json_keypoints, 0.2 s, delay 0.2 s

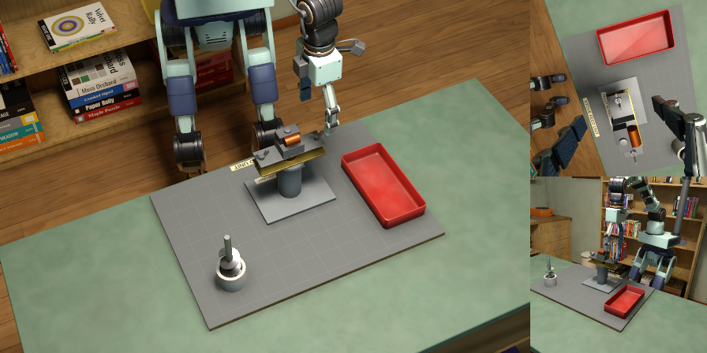R 641 160 253, 1 1 -100, 97 24 1, 108. Base. Camera 1741 -119 1388, -64 9 -77, 18 98 -3
{"arm": {"points": [639.9, 158.8, 372.9, 578.4, 144.7, 252.5, 702.7, 175.1, 253.4]}, "base": [0.0, 0.0, 0.000]}

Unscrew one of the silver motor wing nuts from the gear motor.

{"arm": {"points": [639.9, 158.1, 357.9, 611.9, 152.0, 237.7, 669.2, 166.1, 238.1]}, "base": [-0.1, 0.1, 0.000]}
